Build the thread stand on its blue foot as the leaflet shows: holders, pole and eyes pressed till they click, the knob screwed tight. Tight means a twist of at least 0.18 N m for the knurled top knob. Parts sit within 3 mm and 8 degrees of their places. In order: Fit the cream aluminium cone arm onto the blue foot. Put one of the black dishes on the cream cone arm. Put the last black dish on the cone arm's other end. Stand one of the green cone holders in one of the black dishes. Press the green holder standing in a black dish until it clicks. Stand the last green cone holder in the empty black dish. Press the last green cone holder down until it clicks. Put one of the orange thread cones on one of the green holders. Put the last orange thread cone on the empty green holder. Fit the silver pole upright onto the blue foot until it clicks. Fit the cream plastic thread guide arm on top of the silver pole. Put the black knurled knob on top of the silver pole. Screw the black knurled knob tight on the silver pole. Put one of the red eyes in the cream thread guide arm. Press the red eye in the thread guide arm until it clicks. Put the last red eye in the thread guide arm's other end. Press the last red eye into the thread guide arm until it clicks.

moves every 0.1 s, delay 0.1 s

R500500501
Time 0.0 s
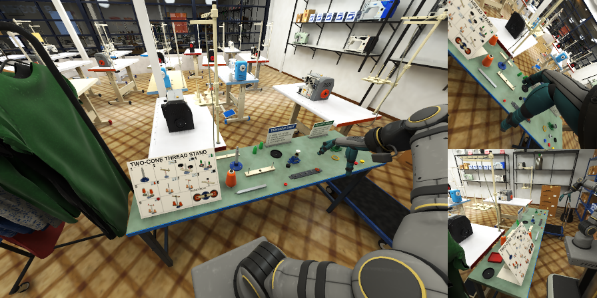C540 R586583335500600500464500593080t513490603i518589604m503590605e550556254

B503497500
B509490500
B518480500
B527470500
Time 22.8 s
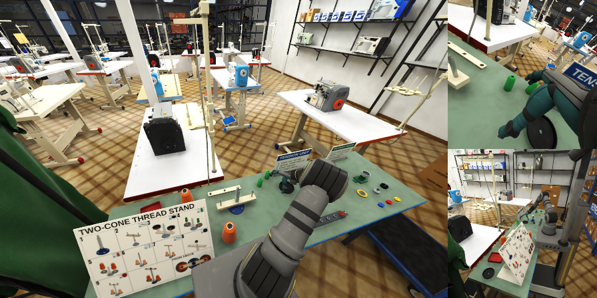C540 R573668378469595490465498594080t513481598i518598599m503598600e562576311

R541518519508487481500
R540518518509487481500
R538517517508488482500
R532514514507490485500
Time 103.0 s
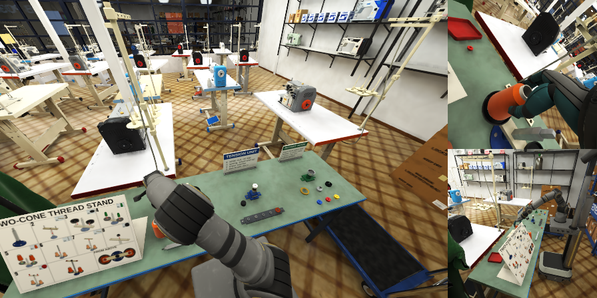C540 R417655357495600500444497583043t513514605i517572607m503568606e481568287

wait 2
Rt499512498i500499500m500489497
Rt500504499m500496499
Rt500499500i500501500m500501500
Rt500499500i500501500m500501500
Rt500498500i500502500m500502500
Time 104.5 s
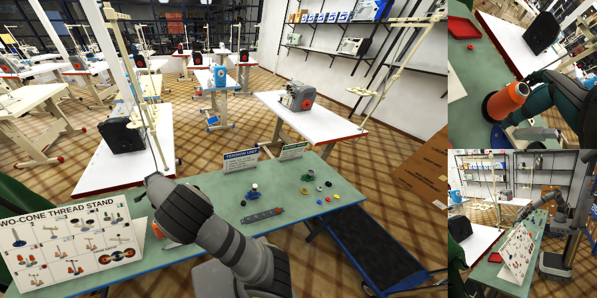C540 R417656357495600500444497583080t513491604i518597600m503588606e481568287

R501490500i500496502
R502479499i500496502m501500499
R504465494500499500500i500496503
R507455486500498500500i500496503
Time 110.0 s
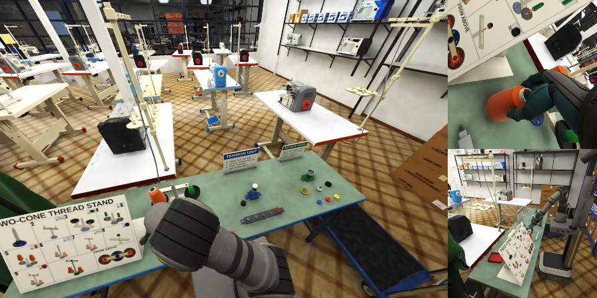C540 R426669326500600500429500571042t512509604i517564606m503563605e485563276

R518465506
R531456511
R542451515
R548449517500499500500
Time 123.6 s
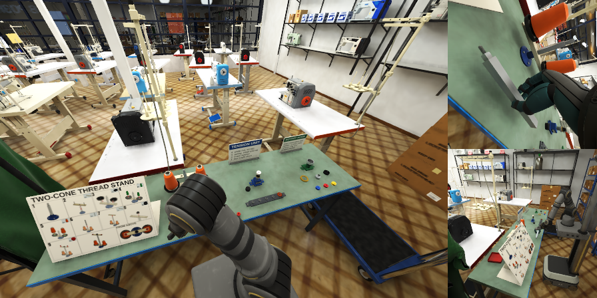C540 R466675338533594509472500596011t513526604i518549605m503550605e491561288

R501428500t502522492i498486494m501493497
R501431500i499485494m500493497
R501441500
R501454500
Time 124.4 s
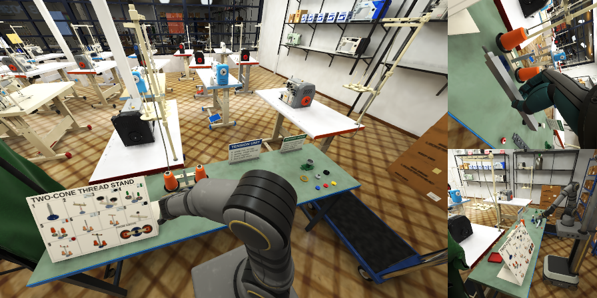C540 R466646337533594509472500596010t513527604i516550605m503550605e513550279

hold
hold
R495495505499500505500t503530486i500479490m501491496
R489490510497500511500t504534483i500476488m501489495
R482484515495500517500t504535481i499475487m501488494
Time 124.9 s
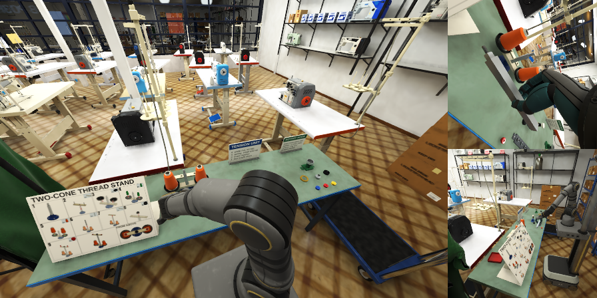C540 R465646338531595509472500596010t513527604i518549606m504550605e514550279

R478481518494500521500
R475479519493500524500
R473478520493500525500
R474478521493500526500
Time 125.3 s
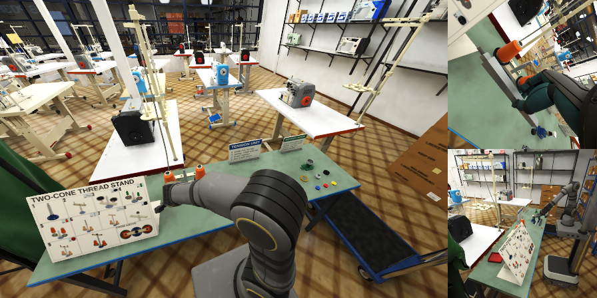C540 R458641343510600502472501596009t513527604i518549605m505550605e516550279

R475478522493500526500
R478480523493500526500
R481481525493500526500
R485483526493500526500
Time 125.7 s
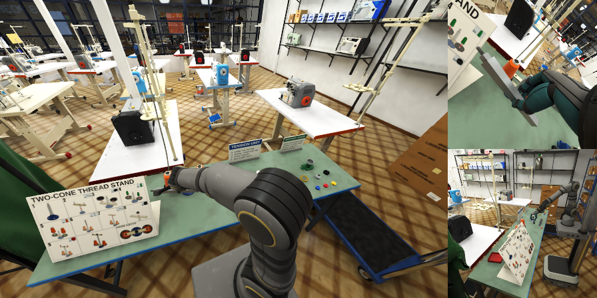C540 R449635348482598494472501596009t512527604i518549605m505550605e517550281

R487484527494500525500
R490485528494501524500
R492486530494501524500t506535482m499487494e506505526
R495487532493501525500e510506531
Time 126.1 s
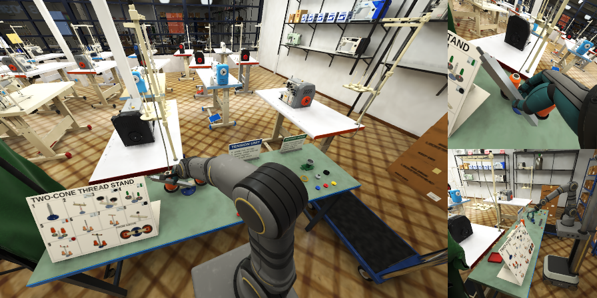C540 R444630356458590487472501596009t512527604i518549605m505550605e517551286

R497487535493500527500e512508535
R500487537493500527500
R503488539494500528500
R507490541494501527500
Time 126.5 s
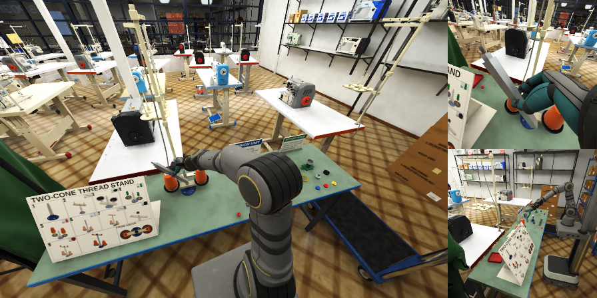C540 R442627366436574480472501596009t513527604i518549605m503550605e520554297

R511492543494501527500
R512494542493500526500
R512496539493500525500
R511497534494500521500
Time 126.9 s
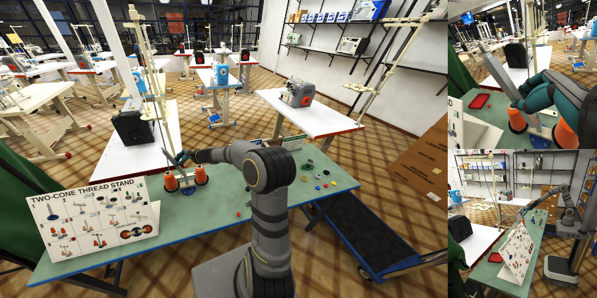C540 R444624378418552476472500596009t513527604i518549605m503550605e523560309

R510498527496501517500
R507498518497501512500
R504499510
hold
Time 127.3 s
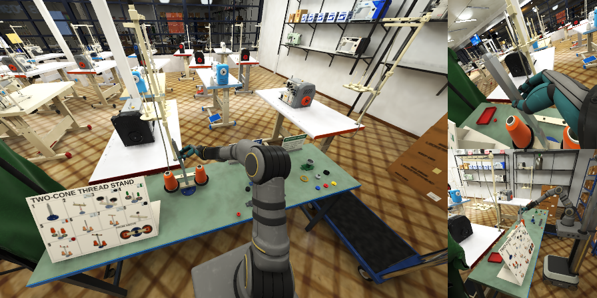C540 R447623386410535474472500596009t513527604i518549605m503550605e526565316

hold
hold
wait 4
R501500499
hold
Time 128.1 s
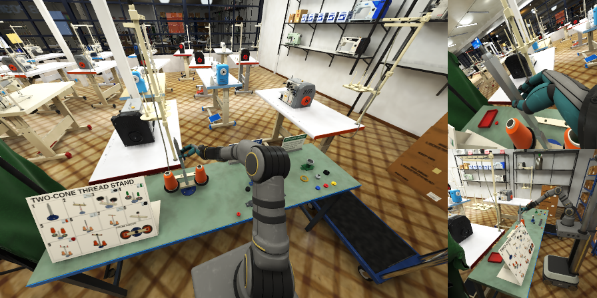C540 R447623387410534474472500596009t513527604i518549605m503550605e526566316

hold
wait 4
R500500501499501501500
R500502501498502502500t507535481
R500505501498503503500
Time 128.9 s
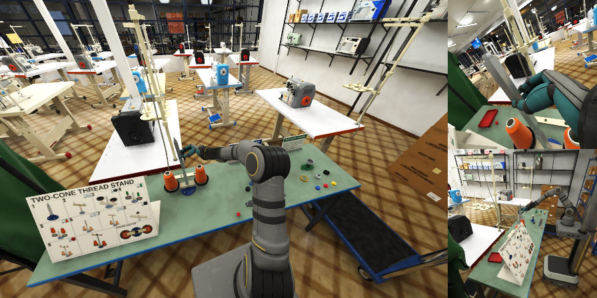C540 R447623387409533474473500596009t513527604i518549605m503550605e526566316

R500506501
R500507500
R500507500
R500507500
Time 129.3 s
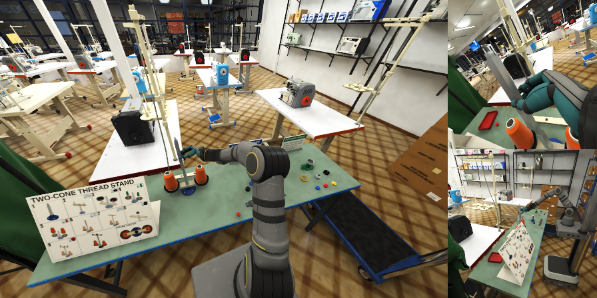C540 R447625387408531476475501597009t515527604i518549605m503549605e526567317

R501507500
R501507500
R501507500
R500499500t503535481m501489495
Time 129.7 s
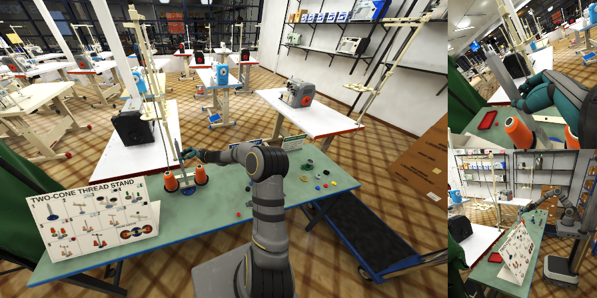C540 R446627387408530476475501597009t516527604i518549605m503549605e526568318

hold
hold
hold
hold
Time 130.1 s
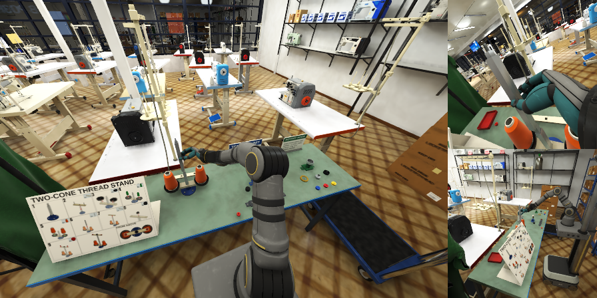C540 R446626387408531476475501597009t515527604i518549605m503549605e526567318

hold
R501496501
R501493501
R501489501
R501487501
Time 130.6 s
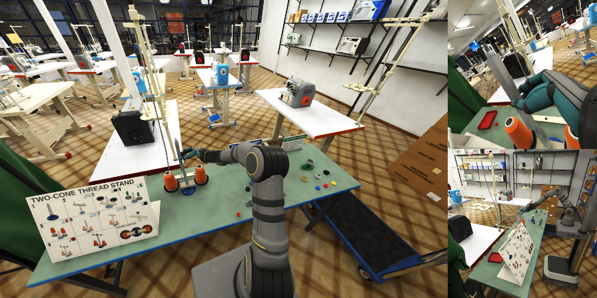C540 R447625387408531476475501597009t514527604i518549605m503549605e526567317

hold
hold
R500497500
Rt503535482m501488494
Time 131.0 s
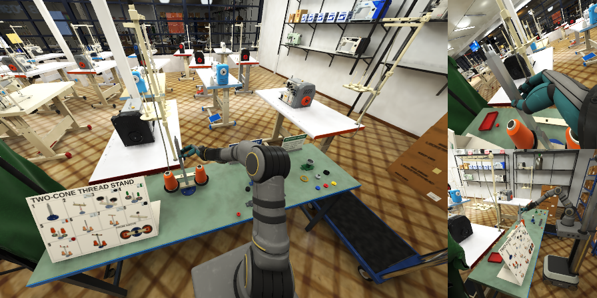C540 R447623387408531476475501597009t514527604i518549605m503549605e526566316

hold
hold
R501499500
hold
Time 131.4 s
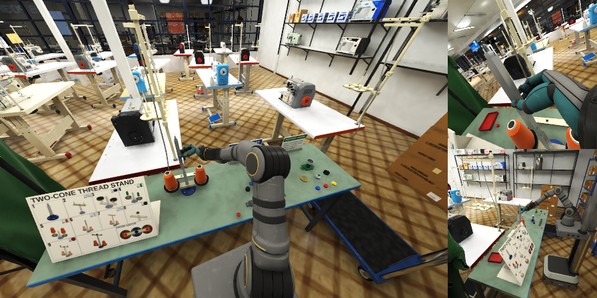C540 R447622387408531476475501597009t514527604i518549605m503549605e526566316

hold
R501500500501500501500
R502502500504498501500
R503504499506498501500
R502506500
R501507499
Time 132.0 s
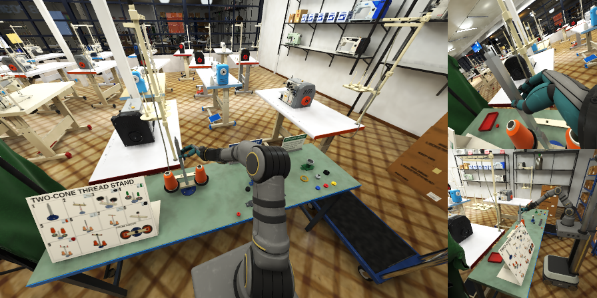C540 R447623387408531476474497596009t514527604i518549605m503549605e526566317

R500507500
R500508500
R501508500
R501507500
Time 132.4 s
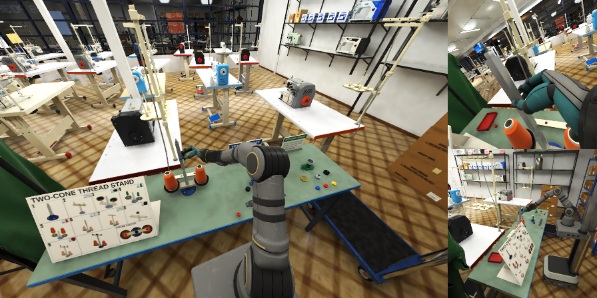C540 R447626387408531476473495596009t514527604i518549605m503549605e527568318

R501507500
R501507500
R500508500t502535482
R500508500
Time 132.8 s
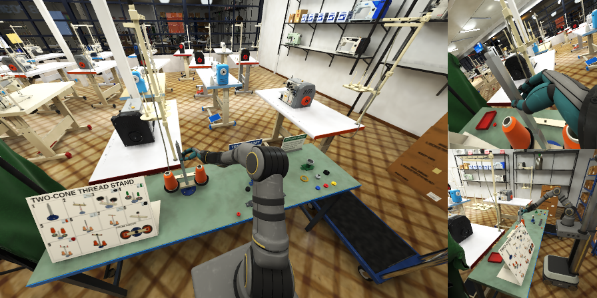C540 R447628387408531476473495596009t514527604i518549605m503549605e527569319

R500507500
R501507500
R501507500
R501507500
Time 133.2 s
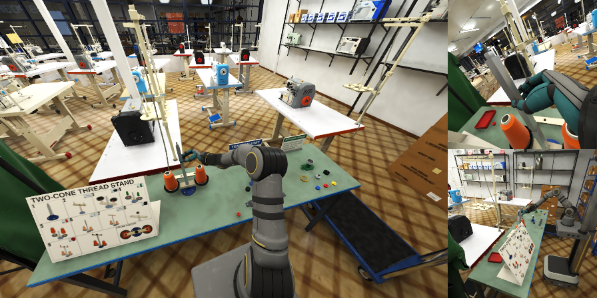C540 R447631387408531476473496596009t513527604i518549605m503549605e527570321

R500505501
R500503501
hold
hold
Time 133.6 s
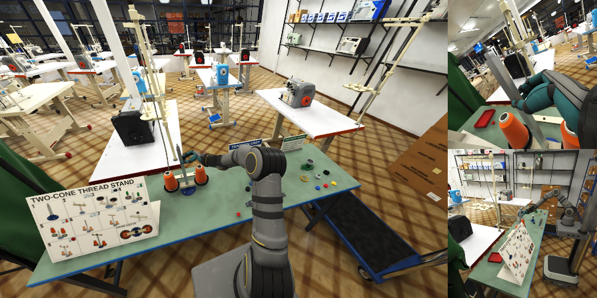C540 R447632387408531476473496596009t513527604i518549605m503549605e527571321

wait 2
R501501500
R501502500
R501504500
R500506500
R500508500
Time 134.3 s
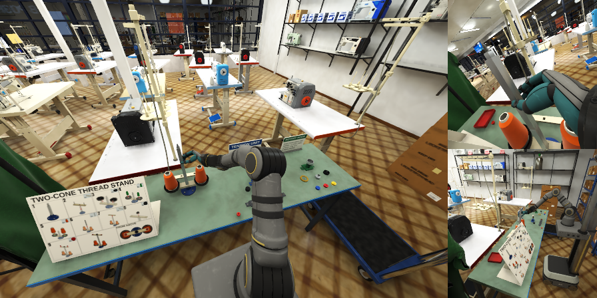C540 R447633387408531476473495596009t514527604i518549605m503549605e527571322

R500509501
R500510501
R500511501
Rt503535481m501489494
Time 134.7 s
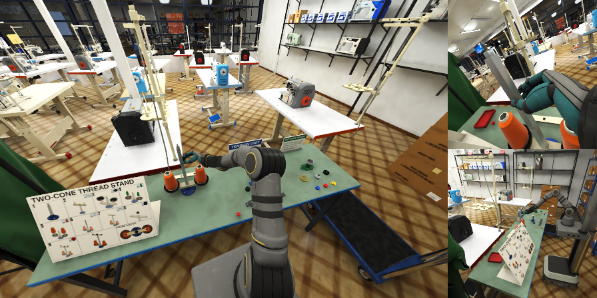C540 R447633388408530476473494596009t515527604i519549605m503549605e526572323

hold
hold
hold
hold
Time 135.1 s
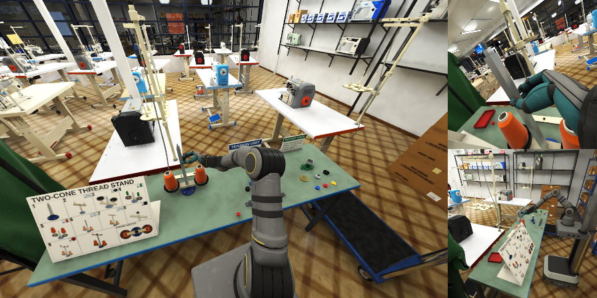C540 R447634388408530476473494596009t518527604i519549606m505549605e526572323

R499509500t502540475i497471484m499486493
R499510500t502541473i497470482
R499511500t502541473m500485492
R500512500t502541473
R500513501
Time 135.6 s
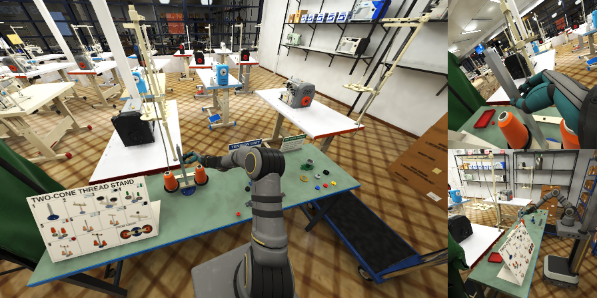C540 R447634388408530476473494596008t518528604i518549606m501549605e526573323

R500514501
hold
hold
hold
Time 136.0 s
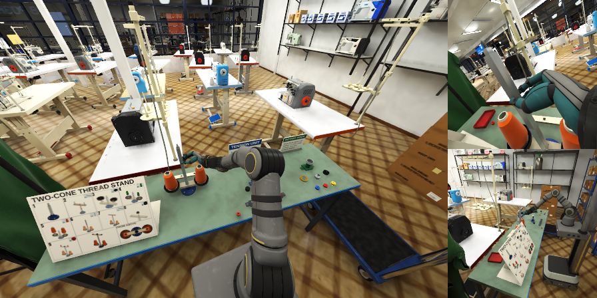C540 R447634388408530476473493596008t520528604i518549606m500549604e526573324

hold
R499501502500500500500
hold
R499501502
hold
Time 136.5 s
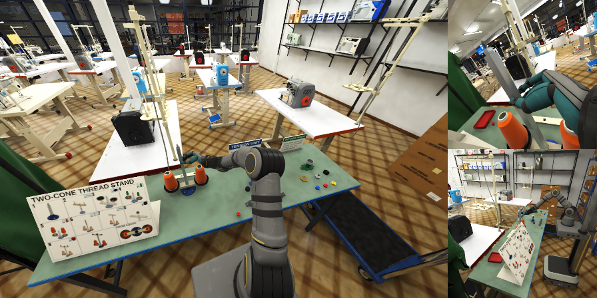C540 R447634387408530476473492596008t519528604i518549606m500548604e527573324

hold
R500500501500500500500
hold
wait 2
R500500501500500500500
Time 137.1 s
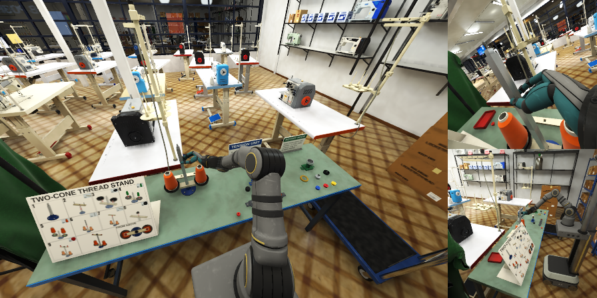C540 R447634387408530476472491596008t518528604i517549606m501548604e527573323

Rt502541473m504487493
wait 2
Rt502540476i499472484
Rt500520493i499487495m502494498
Rt500499500i500501500m499500500
Rm499501500
Rt500499500i501502500m499502500
Rt500499500i500502500m500502500
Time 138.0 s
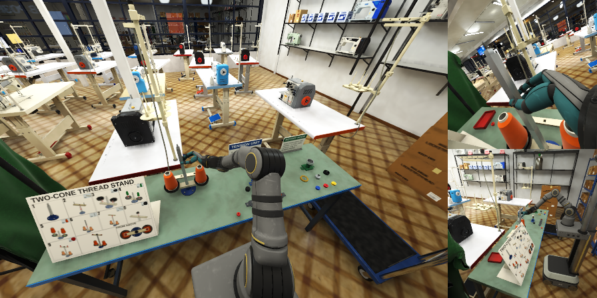C540 R447634387408530476472491596013t519525605i517551606m500550605e527573323

Rt500498500i500504500m500504500
Rt497492499i500509500m501509500
Rt495486499i500513500m501514500
Rt495484499i500516499m502517500
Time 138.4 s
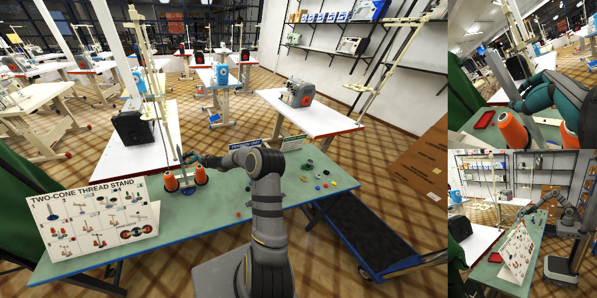C540 R447634387408530476472492596028t516518604i517560606m501559605e527573323

Rt497485500i500516499m502517500
hold
Ri500506500
Rt499498500
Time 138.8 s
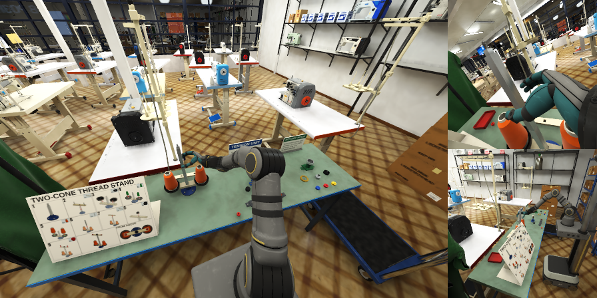C540 R447634387408530476472492596059t513503604i517575605m503575605e527573323

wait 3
R506501501497501498500
R513502503496501497500
R520495504497501496500
R524484503499500494500
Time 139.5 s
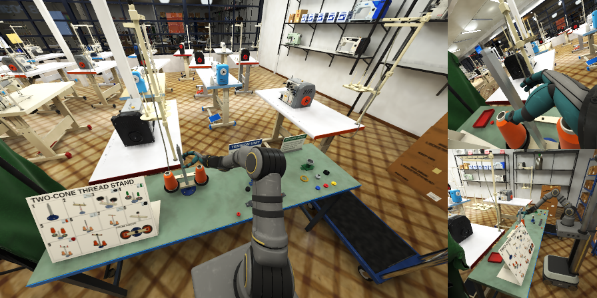C540 R450634388408531476473495596060t513503604i517576605m503575605e528572322

R522472499501500489500
R518464494502500483500
R513459490503500478500
R509457488504499476500
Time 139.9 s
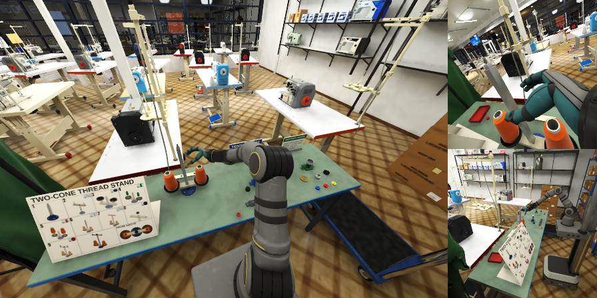C540 R456625387414545476472498596060t513503604i517576605m503575605e527563313

R507456487504499475500
R507456487505499475500
R507456488505500474500
R507458488505500474500
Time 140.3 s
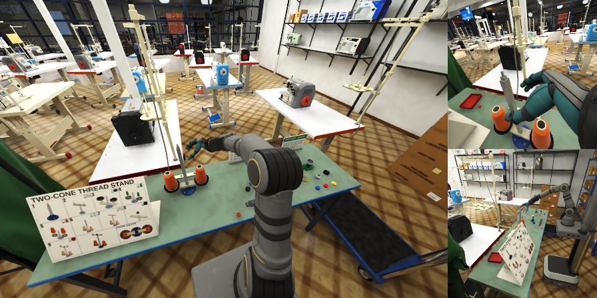C540 R459613383429567478471501596060t513503604i517576605m503575605e523554299

R507460488504500474500
R507463488504500474500
R507466489504500474500
R506469490504500474500
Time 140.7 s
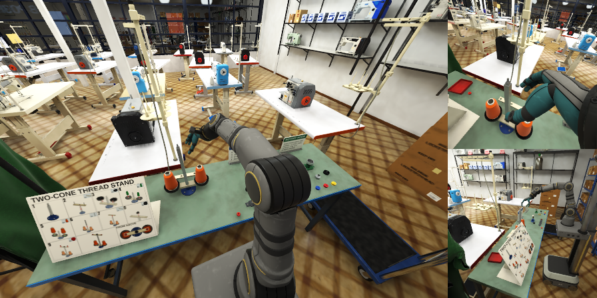C540 R461601379451585481471504596060t513503604i517576605m503575605e521551290

R509468486504500475500
R513465481504500476500
R519470473505500476500
R523480466505500475500
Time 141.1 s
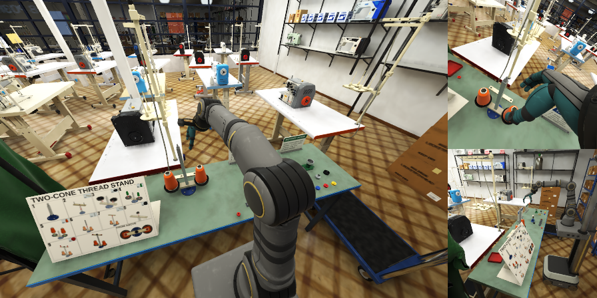C540 R465592373474595485472508596060t513503604i517576605m503575605e521550285

R523490463504500474500
R522496465504500474500
R521499467504500474500
R521500468504500474500
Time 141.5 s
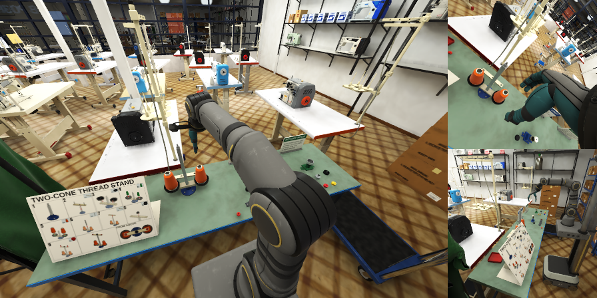C540 R473590362501599490475510596060t513503604i517576605m503575605e522549276

R520500468504499475500
R519500469503499476500
R517500473503500479500
R514500478502500483500
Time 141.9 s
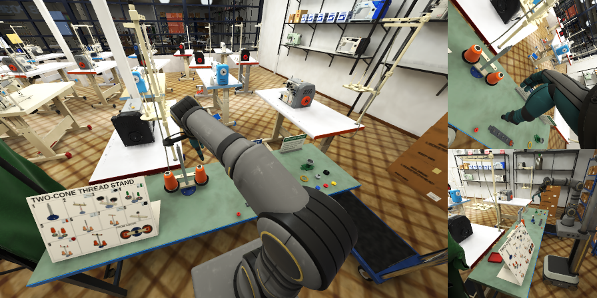C540 R479590352526596494477512597060t513503604i517576605m503575605e524549270

R510500485502500489500
hold
R503500497500500497500
hold
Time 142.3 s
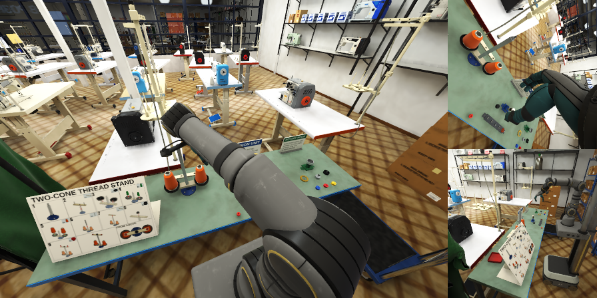C540 R482589349536593496478513597060t513503604i517576605m503575605e525549267

hold
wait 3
R500500502
hold
hold
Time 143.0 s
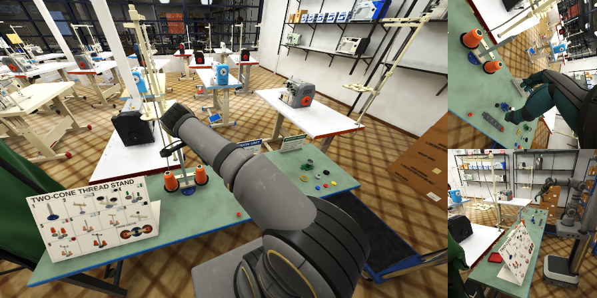C540 R482590349536593495478513597060t513503604i517576605m503575605e525549267

hold
hold
B503503500
B511508500
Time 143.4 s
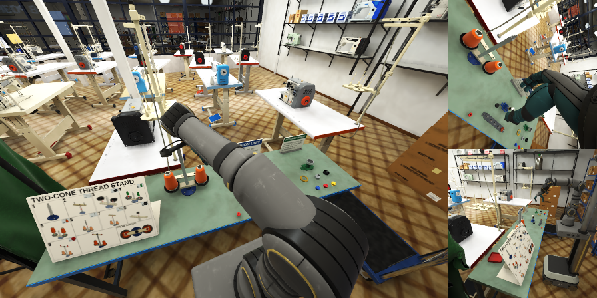C540 R482589349536593495478513597060t513503604i517576605m503575605e524549268

B522516501
R498501503 B532524501
B540530501
B545534501
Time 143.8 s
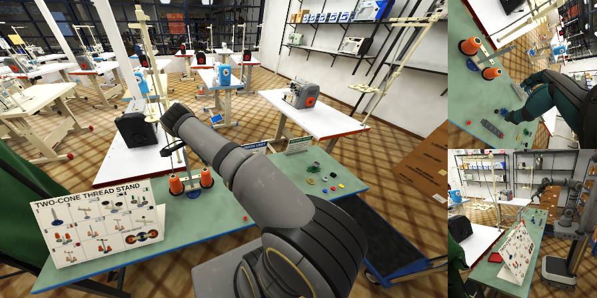C540 R482590349536593495478513597060t513503604i517576605m503575605e524549268

B549537502
B552539502
B552539501
B549537501
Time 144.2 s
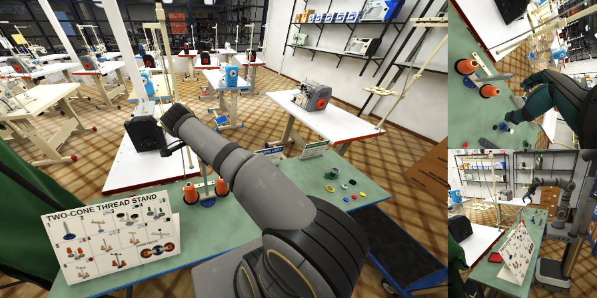C540 R482590349536593495478513597060t513503604i517576605m503575605e525549267

B544533501
B538528501
B529522501
B520515501
